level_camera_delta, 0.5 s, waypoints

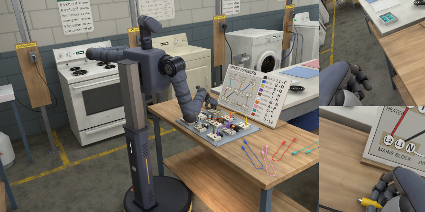R 324 873 1980, -10 95 29, 95 0 32, 1, tips 18 34 106, 19 56 108, 7 44 67, -10 40 60, -21 40 54. L -185 594 2271, 17 94 -29, -86 0 -52, 13, tips 17 -27 106, 18 -67 108, 6 -44 74, -10 -40 66, -21 -39 60. Base. Camera 865, -3 38 92, 100 8 0

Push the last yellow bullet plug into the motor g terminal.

R506429466485475492499t501514492i502487492m500501496r500502496l500502497 L500500500500500500499t500500500i500500500m500500500r500500499l501500499 B500500500
